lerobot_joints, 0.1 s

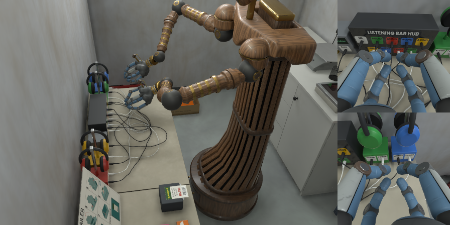R joints 63 97 -125 125 6 -56 -116, 736 -350 186, 83 -6 -56, -44 -68 -59, 26, tips 0 -23 178, 23 0 179, 0 23 179, -23 0 179. L joints 16 81 -116 110 10 -92 -111, 744 -49 173, 90 4 -44, 34 -69 64, 24, tips 0 22 179, 22 0 179, 0 -22 179, -21 0 179. Torso joints 415. Base. Camera 723 1539 1381, -12 -76 -63, -99 15 1
{"right_j1.pos": 63.1, "right_j2.pos": 97.2, "right_j3.pos": -124.6, "right_j4.pos": 125.3, "right_j5.pos": 6.1, "right_j6.pos": -56.4, "right_j7.pos": -116.1, "right_grip.pos": 13, "right_thumb_x.pos": 0.0, "right_thumb_y.pos": -22.5, "right_thumb_z.pos": 178.5, "right_index_x.pos": 22.5, "right_index_y.pos": -0.2, "right_index_z.pos": 178.7, "right_middle_x.pos": 0.1, "right_middle_y.pos": 22.9, "right_middle_z.pos": 178.7, "right_ring_x.pos": -22.6, "right_ring_y.pos": 0.0, "right_ring_z.pos": 178.7, "left_j1.pos": 15.7, "left_j2.pos": 81.2, "left_j3.pos": -115.8, "left_j4.pos": 110.3, "left_j5.pos": 10.2, "left_j6.pos": -91.9, "left_j7.pos": -110.8, "left_grip.pos": 12, "left_thumb_x.pos": 0.0, "left_thumb_y.pos": 21.7, "left_thumb_z.pos": 179.3, "left_index_x.pos": 21.9, "left_index_y.pos": 0.4, "left_index_z.pos": 179.3, "left_middle_x.pos": 0.0, "left_middle_y.pos": -21.6, "left_middle_z.pos": 179.2, "left_ring_x.pos": -21.5, "left_ring_y.pos": 0.0, "left_ring_z.pos": 179.1, "t1.pos": 415.0, "forward.pos": 0.0, "left.pos": 0.0, "turn_left.pos": 0.0}

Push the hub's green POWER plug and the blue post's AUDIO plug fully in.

{"right_j1.pos": 62.0, "right_j2.pos": 96.5, "right_j3.pos": -124.1, "right_j4.pos": 128.0, "right_j5.pos": 5.8, "right_j6.pos": -61.5, "right_j7.pos": -115.2, "right_grip.pos": 13, "right_thumb_x.pos": 0.0, "right_thumb_y.pos": -22.3, "right_thumb_z.pos": 178.4, "right_index_x.pos": 22.1, "right_index_y.pos": -0.1, "right_index_z.pos": 178.6, "right_middle_x.pos": 0.1, "right_middle_y.pos": 22.8, "right_middle_z.pos": 178.8, "right_ring_x.pos": -22.7, "right_ring_y.pos": 0.0, "right_ring_z.pos": 178.6, "left_j1.pos": 21.0, "left_j2.pos": 82.9, "left_j3.pos": -116.7, "left_j4.pos": 116.7, "left_j5.pos": 10.3, "left_j6.pos": -93.5, "left_j7.pos": -110.4, "left_grip.pos": 12, "left_thumb_x.pos": 0.0, "left_thumb_y.pos": 22.4, "left_thumb_z.pos": 179.4, "left_index_x.pos": 21.5, "left_index_y.pos": 0.3, "left_index_z.pos": 179.1, "left_middle_x.pos": 0.1, "left_middle_y.pos": -21.5, "left_middle_z.pos": 179.2, "left_ring_x.pos": -21.7, "left_ring_y.pos": 0.0, "left_ring_z.pos": 179.1, "t1.pos": 414.9, "forward.pos": 0.1, "left.pos": 0.0, "turn_left.pos": 0.0}
